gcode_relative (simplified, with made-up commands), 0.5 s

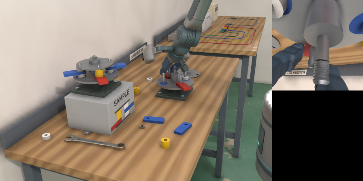R 595 -228 77, 52 -39 -76, 69 71 11, 28. Camera 174 982 530, 39 -84 -39, -91 -40 -4

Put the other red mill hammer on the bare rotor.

G91 G1 X0.8 Y0.8 Z0.5 A0.0 B0.0 C0.0 S39.4
